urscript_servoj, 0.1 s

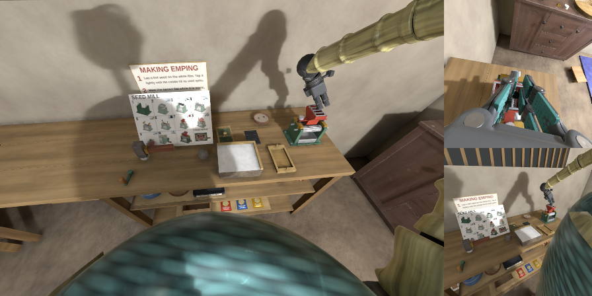R joints 132 20 21 89 103 73 126, 851 -394 244, 7 -64 -76, -99 -12 1, 13. Torso joints 631. Camera 125 11 675, 64 10 -77, 15 -99 0
servoj([2.3041, 0.3564, 0.3678, 1.5471, 1.7962, 1.2719, 2.2033])
rq_move(226)
set_torso([0.631])

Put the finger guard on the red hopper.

servoj([2.2984, 0.3534, 0.3695, 1.5432, 1.8016, 1.2768, 2.1961])
rq_move(255)
